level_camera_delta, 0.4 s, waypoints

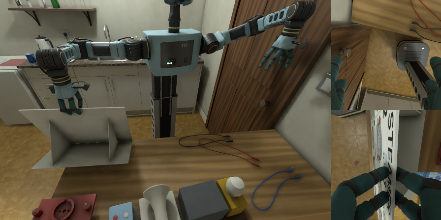R -380 394 502, 0 100 0, 11 0 -99, 0, tips 19 -2 130, 19 12 131, -19 11 130, -19 -2 126. L 536 258 705, 0 100 0, -95 0 -33, 112, tips 19 66 131, 19 -66 131, -19 -66 131, -19 66 131. Base. Camera 697, 1 61 79, 100 -2 0

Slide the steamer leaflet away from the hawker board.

R495530473500500501500t500508496i500487494m500487494r500513492 L500500500
